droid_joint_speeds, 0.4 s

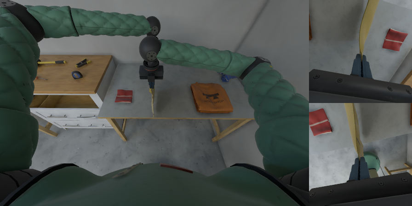R joints 78 29 -76 128 81 -103 96, 557 15 1152, 9 0 -100, 0 -100 0, 2. L joints 101 28 -102 100 95 -80 -110, 787 13 1151, 5 0 -100, 1 100 0, 2. Torso joints 802. Base. Head 0 53. Camera 141 0 1552, 60 0 -80, 0 -100 0

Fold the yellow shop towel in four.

[0.11, 0.02, -0.16, 0.06, 0.03, 0.13, 0.08, 1.00, -0.01, 0.02, -0.01, 0.06, -0.02, 0.02, 0.04, 1.00, 0.003, 0.000, 0.000, 0.000, 0.00, 0.00]
